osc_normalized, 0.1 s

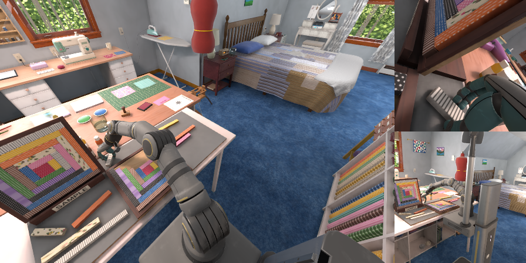R 653 76 26, 0 0 -100, 62 79 0, 28, tips 12 19 104, 20 60 105, 5 59 105. Base. Camera -3 99 670, 49 -52 -70, -73 -69 0

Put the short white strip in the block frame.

[0.002, 0.002, -0.003, 0.000, 0.000, 0.000, 0.52, 0.000, 0.007, 0.000, 0.000, -0.007, 0.000, 0.000, -0.008, 0.000, 0.000, 0.000, 0.000]
